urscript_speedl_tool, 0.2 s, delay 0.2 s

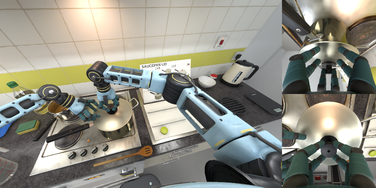R -167 421 322, 0 100 0, 97 0 22, 17, tips 20 -17 130, 19 17 130, -19 13 130, -19 -14 130. L -254 450 303, 55 82 13, -23 0 97, 44, tips 19 30 131, 19 -30 131, -19 -30 131, -19 30 131. Base. Camera 617, 0 71 71, 100 0 0

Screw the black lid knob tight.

speedl(in_tool([-0.001, -0.001, 0.000, 0.01, 0.01, 2.14]), a=5) # right
rq_move(249) # right
set_thumb([0.000, 0.000, 0.000]) # right
set_index([0.000, 0.000, 0.000]) # right
set_middle([0.000, 0.000, 0.000]) # right
set_ring([0.000, 0.000, 0.000]) # right
speedl(in_tool([0.000, 0.000, 0.000, 0.00, 0.00, 0.00]), a=5) # left
rq_move(126) # left
set_thumb([0.000, 0.000, 0.000]) # left
set_index([0.000, 0.000, 0.000]) # left
set_middle([0.000, 0.000, 0.000]) # left
set_ring([0.000, 0.000, 0.000]) # left
set_base([0.000, 0.000, 0.00])
